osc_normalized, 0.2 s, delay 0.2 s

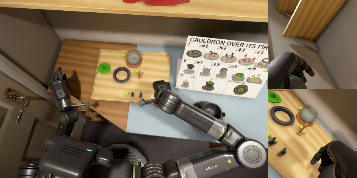R 421 -255 101, -1 0 -100, 99 13 -1, 31, tips 15 13 125, 15 75 126, 6 44 74, -10 40 66, -22 39 60. L 521 213 154, 94 26 -24, -23 -9 -97, 22, tips 15 -21 124, 15 -72 125, 7 -43 74, -10 -40 66, -22 -39 60. Base. Camera 120 -179 927, 37 4 -93, 1 -100 -4

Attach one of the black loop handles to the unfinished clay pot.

[0.056, 0.158, -0.073, 0.003, 0.000, -0.094, 0.46, 0.003, 0.021, 0.000, -0.003, 0.020, 0.003, 0.000, 0.000, 0.010, 0.007, 0.000, 0.000, 0.000, 0.000, 0.000, 0.004, 0.003, -0.003, 0.000, 0.000, 0.000, 0.53, 0.000, 0.000, 0.000, 0.000, 0.000, 0.000, 0.000, 0.000, 0.000, 0.000, 0.000, 0.000, 0.000, 0.000, 0.000, 0.000, 0.000, 0.000]
